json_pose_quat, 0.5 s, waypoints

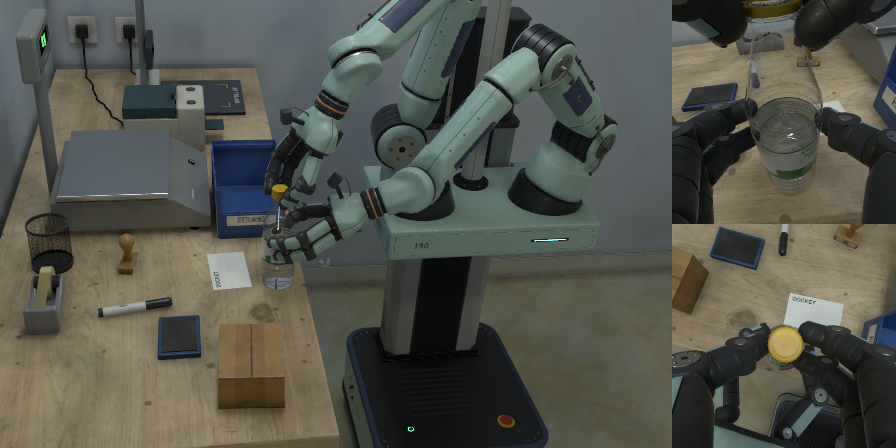R 349 -520 205, 10 -46 -88, -98 -22 0, 22, tips 0 -24 176, 15 22 177, -15 19 178. L 352 -523 107, -4 -92 -39, -100 6 -3, 52, tips 0 40 176, 15 -34 178, -15 -35 178. Camera 1678 -685 965, -84 17 -52, 16 98 6
{"right": {"position": [0.349, -0.520, 0.205], "rotation": [0.150, 0.757, -0.608, 0.188], "gripper": 0.022, "thumb": [0.000, -0.024, 0.176], "index": [0.015, 0.022, 0.177], "middle": [-0.015, 0.019, 0.178]}, "left": {"position": [0.352, -0.523, 0.107], "rotation": [0.392, 0.566, -0.612, 0.389], "gripper": 0.052, "thumb": [0.000, 0.040, 0.176], "index": [0.015, -0.034, 0.178], "middle": [-0.015, -0.035, 0.178]}}

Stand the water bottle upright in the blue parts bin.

{"right": {"position": [0.349, -0.519, 0.207], "gripper": 0.003, "thumb": [0.000, -0.011, 0.172], "index": [0.015, 0.011, 0.174], "middle": [-0.015, 0.009, 0.174]}, "left": {"position": [0.352, -0.522, 0.107], "rotation": [0.391, 0.565, -0.612, 0.391], "gripper": 0.054, "thumb": [0.000, 0.042, 0.176], "middle": [-0.015, -0.036, 0.178]}}
